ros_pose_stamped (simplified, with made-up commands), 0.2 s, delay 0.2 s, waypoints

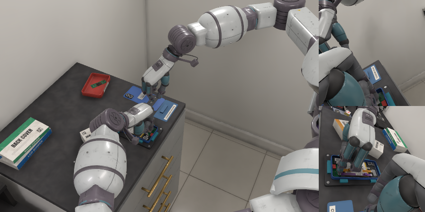R 662 -177 980, 0 0 -100, 58 82 0, 0, tips 21 44 153, 24 72 155, 8 54 93. L 626 -59 932, -11 -31 -95, 5 95 -31, 0, tips 30 -54 100, 26 -60 154, 8 -54 93. Base. Camera 218 628 1911, 32 -60 -73, -88 -47 0
right_pose: {position: {x: 0.6617, y: -0.1771, z: 0.9797}, orientation: {x: 0.302, y: 0.953, z: 0.002, w: 0.001}}
right_gripper: {position: 0.0000}
right_thumb: {thumb_x: 0.0212, thumb_y: 0.0440, thumb_z: 0.1531}
right_index: {index_x: 0.0240, index_y: 0.0723, index_z: 0.1550}
right_middle: {middle_x: 0.0084, middle_y: 0.0545, middle_z: 0.0926}
left_pose: {position: {x: 0.6256, y: -0.0586, z: 0.9318}, orientation: {x: -0.034, y: -0.986, z: 0.157, w: 0.052}}
left_gripper: {position: 0.0000}
left_thumb: {thumb_x: 0.0301, thumb_y: -0.0545, thumb_z: 0.0998}
left_index: {index_x: 0.0260, index_y: -0.0598, index_z: 0.1537}
left_middle: {middle_x: 0.0080, middle_y: -0.0540, middle_z: 0.0933}
base: {forward: 0.0000, left: 0.0000, turn_left: 0.000}

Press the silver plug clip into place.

right_pose: {position: {x: 0.6618, y: -0.1774, z: 0.9793}, orientation: {x: 0.296, y: 0.955, z: 0.000, w: -0.002}}
right_gripper: {position: 0.0008}
right_thumb: {thumb_x: 0.0209, thumb_y: 0.0436, thumb_z: 0.1533}
right_index: {index_x: 0.0239, index_y: 0.0722, index_z: 0.1549}
right_middle: {middle_x: 0.0085, middle_y: 0.0545, middle_z: 0.0927}
left_pose: {position: {x: 0.6261, y: -0.0595, z: 0.9273}, orientation: {x: -0.032, y: -0.986, z: 0.156, w: 0.052}}
left_thumb: {thumb_x: 0.0302, thumb_y: -0.0551, thumb_z: 0.0998}
left_index: {index_x: 0.0262, index_y: -0.0591, index_z: 0.1536}
left_middle: {middle_x: 0.0089, middle_y: -0.0537, middle_z: 0.0934}
base: {forward: 0.0001, left: -0.0002, turn_left: -0.001}
